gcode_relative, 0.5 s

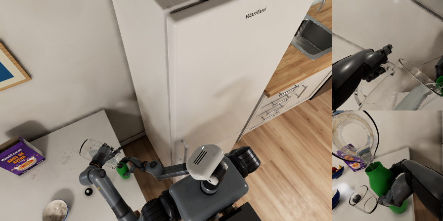R 460 291 865, 6 88 -46, 100 -6 1, 60, tips 16 10 124, 27 86 124, 6 86 124, -16 82 121. L 529 310 1051, 59 -18 -79, -40 79 -47, 0, tips 67 -95 79, 25 -42 65, 6 -46 59, -14 -46 63. Camera -70 216 2217, 49 -23 -84, -47 -88 -4

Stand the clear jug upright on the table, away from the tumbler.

T1 G91 G1 X0.0 Y0.0 Z0.0 A0.0 B0.0 C0.0 S44.6
T2 G91 G1 X-3.2 Y-2.4 Z2.2 A1.6 B-1.9 C0.0 S0.0
